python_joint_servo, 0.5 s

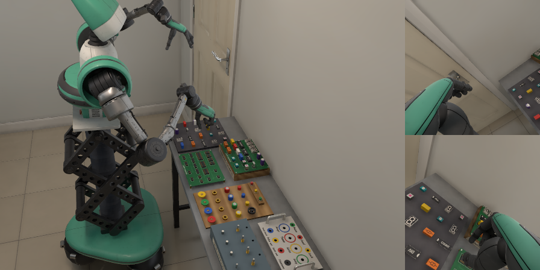R joints 31 36 -44 121 21 -89 50, 444 -108 126, -7 0 -100, 100 4 -7, 9, tips 15 29 124, 15 64 126, 6 44 75, -10 40 66, -22 39 59. L joints 84 68 -50 134 74 -98 59, 400 201 390, 0 0 -100, -100 0 0, 96, tips 15 12 123, 21 -106 124, 4 -106 125, -13 -107 122, -28 -104 102. Torso joints 299. Base. Camera 30 -1479 1119, 23 77 -59, 96 -27 2
right.servo_j([0.532, 0.631, -0.762, 2.114, 0.366, -1.551, 0.869])
right.gripper.move(0.009)
right.move_thumb(0.015, 0.029, 0.124)
right.move_index(0.015, 0.064, 0.126)
right.move_middle(0.006, 0.044, 0.075)
right.move_ring(-0.010, 0.040, 0.066)
right.move_little(-0.022, 0.039, 0.059)
left.servo_j([1.459, 1.178, -0.878, 2.340, 1.299, -1.703, 1.038])
left.gripper.move(0.096)
left.move_thumb(0.015, 0.012, 0.123)
left.move_index(0.021, -0.106, 0.124)
left.move_middle(0.004, -0.106, 0.125)
left.move_ring(-0.013, -0.107, 0.122)
left.move_little(-0.028, -0.104, 0.102)
torso.move(0.299)
base.move(0.000, 0.000, 0.000)

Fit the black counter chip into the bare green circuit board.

right.servo_j([0.445, 0.528, -0.886, 1.915, 0.103, -1.337, 0.978])
right.gripper.move(0.010)
right.move_index(0.015, 0.065, 0.126)
right.move_middle(0.006, 0.044, 0.074)
right.move_ring(-0.011, 0.040, 0.066)
right.move_little(-0.021, 0.038, 0.059)
